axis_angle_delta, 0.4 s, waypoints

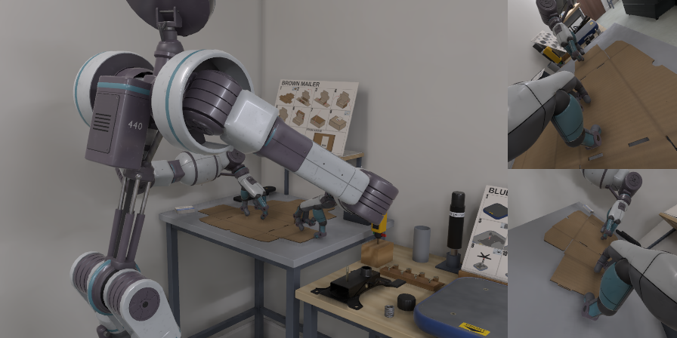R 704 52 12, 1 13 -99, 6 99 13, 34, tips 24 19 138, 24 94 139, 8 54 93. L 713 341 13, 10 -1 -100, -9 100 -2, 38, tips 22 -18 143, 22 -99 145, 8 -55 93. Base. Camera -732 -1121 637, 69 70 -21, 71 -70 0

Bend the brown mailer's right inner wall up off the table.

right position: 0.2 0.8 2.0; rotation: 0.92 0.02 0.39 1.1; gripper: 2.0; thumb: 0.0 0.4 -0.2; middle: 0.0 0.0 0.0
left position: 0.0 -0.1 -1.9; rotation: 0.82 0.57 0.02 1.0; gripper: 4.3; thumb: 0.2 0.2 0.1; index: -0.1 -0.8 0.2; middle: 0.0 0.0 0.0
base: 0.0 0.0 0.0
